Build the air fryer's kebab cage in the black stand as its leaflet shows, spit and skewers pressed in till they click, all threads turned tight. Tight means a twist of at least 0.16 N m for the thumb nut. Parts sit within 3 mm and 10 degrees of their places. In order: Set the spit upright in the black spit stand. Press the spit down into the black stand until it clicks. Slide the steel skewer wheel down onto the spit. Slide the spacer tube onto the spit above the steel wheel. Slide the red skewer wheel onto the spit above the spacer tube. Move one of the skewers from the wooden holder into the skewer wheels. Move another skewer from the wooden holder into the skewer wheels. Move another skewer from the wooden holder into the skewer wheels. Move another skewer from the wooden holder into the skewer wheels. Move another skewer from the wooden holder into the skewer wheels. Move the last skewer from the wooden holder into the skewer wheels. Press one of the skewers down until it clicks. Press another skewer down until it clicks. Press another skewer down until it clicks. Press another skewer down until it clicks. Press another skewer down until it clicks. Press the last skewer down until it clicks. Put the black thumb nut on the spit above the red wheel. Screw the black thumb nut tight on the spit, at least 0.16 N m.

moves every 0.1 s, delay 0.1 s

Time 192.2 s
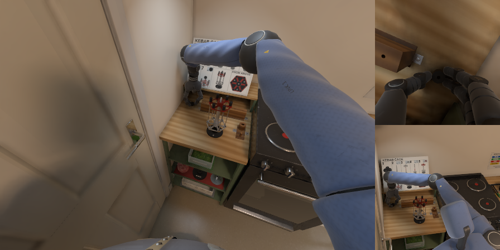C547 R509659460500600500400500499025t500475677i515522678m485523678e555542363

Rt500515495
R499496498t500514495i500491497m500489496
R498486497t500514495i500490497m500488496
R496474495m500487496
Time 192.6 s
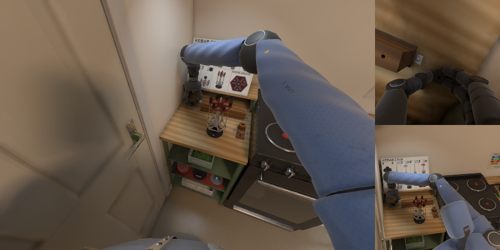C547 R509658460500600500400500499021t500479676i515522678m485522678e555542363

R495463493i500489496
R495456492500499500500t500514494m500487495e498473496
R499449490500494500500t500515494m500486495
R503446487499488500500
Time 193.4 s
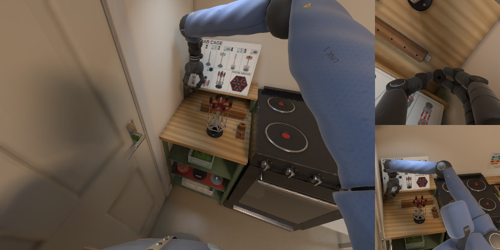C547 R510622452500600501403500478019t500480676i515521677m485522678e565513357

R507448482499481500500e503461484
R508449481499481500500
R508458479499481500500
R510467478499480499500
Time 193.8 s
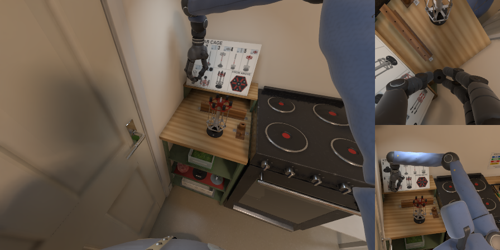C547 R513600444499600501413500451019t500480676i515521677m485521678e570494349

R511480475499480500500
R510489473499481500500
R512495472499481500500
R511499472499481500500
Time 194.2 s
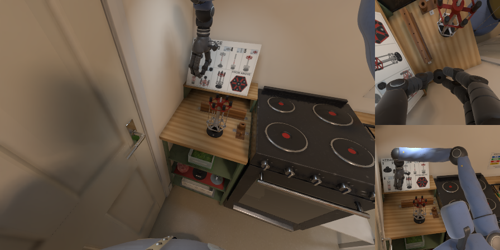C547 R518590434500600501430500428019t500480676i515521677m485521678e579483342

R511500472499481500500
R511500472499481500500e519488487
R511499472500481500500e518487486
R511499472500481500500e518489487
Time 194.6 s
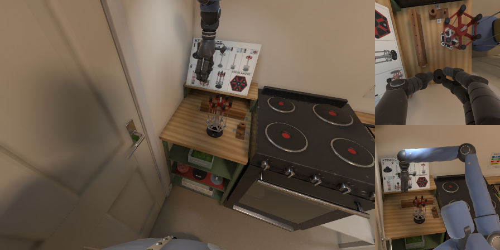C547 R523591423500600500454500411019t500480676i515521677m485521678e589477336

R510499472499480500500
R511500472499481500500
R511500472499481500500
R511500472499481500500
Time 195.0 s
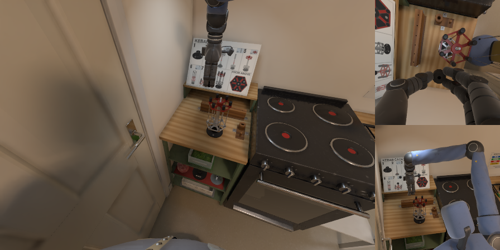C547 R528591411500600500481500402019t500480676i515521677m485521678e597472329

R511500471499481500500
R511499472500482500500e516491485
R509499476500484500500e513492487
R506499482499488500500e509495491
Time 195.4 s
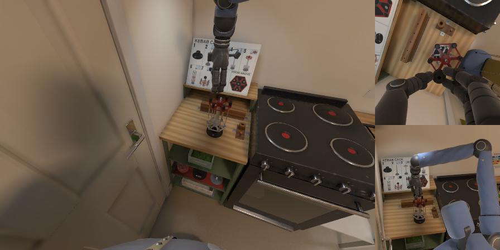C547 R534592399500600500509500400019t500480676i515521677m485521678e605467322

R503499490499494500500
hold
hold
Rm500482493
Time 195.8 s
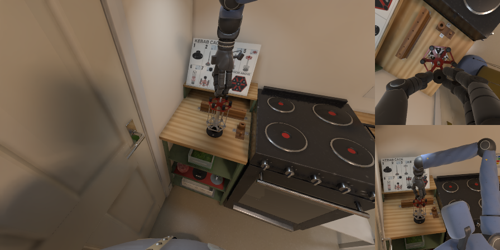C547 R536592395500600500521500402019t500480676i515521677m485521678e607465320

hold
R503500500e506507504
R510502502e515515506
R513506502e517518507
